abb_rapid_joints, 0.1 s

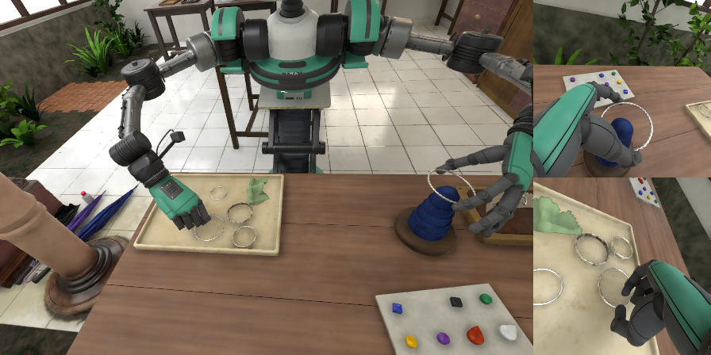R joints 93 52 -83 79 108 -59 -42, 620 -221 26, 0 -1 -100, 48 88 -1, 6, tips 17 32 106, 18 62 107, 6 43 74, -10 40 66, -22 39 60. L joints 76 74 -56 84 123 -54 14, 602 319 148, -4 -76 -65, -100 1 5, 96, tips 15 -2 125, 21 -95 126, 4 -131 118, -16 -134 108, -31 -106 101. Torso joints 163. Base. Camera 951 39 515, -70 -14 -70, -11 99 -9
T_ROB_R: MoveAbsJ [93.2,52.4,-83.0,78.5,107.8,-58.6,-42.4], vmax, fine, tool0;
T_ROB_R: g_MoveTo 5.8;
T_ROB_R: Set_thumb [17.3,32.0,106.5];
T_ROB_R: Set_index [18.1,62.4,107.5];
T_ROB_R: Set_middle [6.4,43.3,74.4];
T_ROB_R: Set_ring [-9.9,40.4,66.0];
T_ROB_R: Set_little [-21.7,38.7,59.8];
T_ROB_L: MoveAbsJ [76.0,73.6,-56.4,84.2,122.7,-54.4,14.4], vmax, fine, tool0;
T_ROB_L: g_MoveTo 96.0;
T_ROB_L: Set_thumb [14.7,-1.9,124.8];
T_ROB_L: Set_index [21.4,-95.2,125.7];
T_ROB_L: Set_middle [3.7,-131.1,118.1];
T_ROB_L: Set_ring [-15.8,-133.9,108.0];
T_ROB_L: Set_little [-31.0,-105.8,101.4];
Set_torso [162.5];
Set_base [0.0,0.0,0.0];

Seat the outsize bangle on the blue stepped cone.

T_ROB_R: MoveAbsJ [92.6,52.5,-83.1,78.7,107.6,-58.1,-42.6], vmax, fine, tool0;
T_ROB_R: g_MoveTo 5.6;
T_ROB_R: Set_thumb [17.3,31.9,106.9];
T_ROB_R: Set_index [18.1,62.3,107.4];
T_ROB_R: Set_middle [6.4,43.4,74.6];
T_ROB_R: Set_ring [-10.0,40.5,65.6];
T_ROB_R: Set_little [-21.5,38.6,59.8];
T_ROB_L: MoveAbsJ [72.8,73.3,-56.7,84.1,123.4,-51.6,11.3], vmax, fine, tool0;
T_ROB_L: g_MoveTo 81.5;
T_ROB_L: Set_thumb [16.3,-9.7,125.2];
T_ROB_L: Set_index [21.0,-87.7,126.7];
T_ROB_L: Set_middle [3.7,-131.3,118.0];
T_ROB_L: Set_ring [-15.9,-133.9,108.0];
T_ROB_L: Set_little [-31.5,-107.6,99.8];
